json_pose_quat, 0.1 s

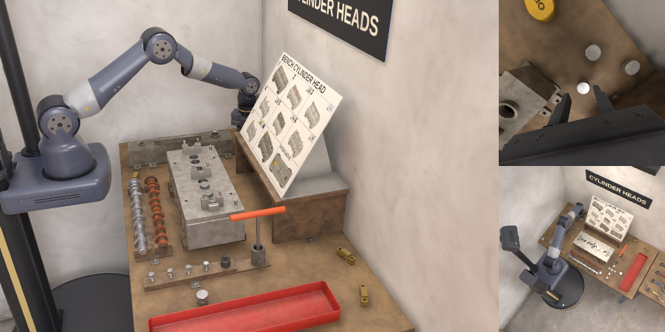R 665 106 37, -1 0 -100, 87 -49 -1, 44. Base. Camera 290 -1362 793, 22 84 -49, 97 -26 -1
{"arm": {"position": [0.665, 0.106, 0.037], "rotation": [0.003, -0.862, -0.507, 0.002], "gripper": 0.044}, "base": [0.000, 0.000, 0.000]}

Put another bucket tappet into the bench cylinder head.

{"arm": {"position": [0.666, 0.106, 0.033]}}
